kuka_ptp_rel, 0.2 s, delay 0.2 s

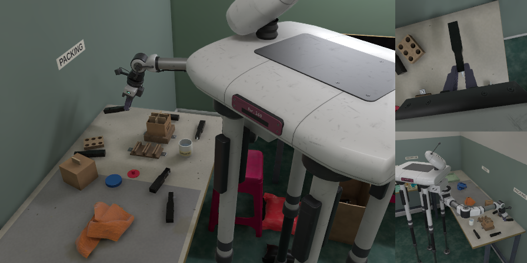R joints 41 93 -91 87 -89 68 6, 868 76 98, 27 24 -93, 65 -76 -1, 16. Torso joints 614. Base. Camera -415 649 915, 66 -49 -57, -60 -80 -2

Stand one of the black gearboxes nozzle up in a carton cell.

PTP_REL {A1 -1.76, A2 2.96, A3 0.01, A4 -1.77, A5 3.31, A6 6.04, A7 6.15}
GRIP(0.2)
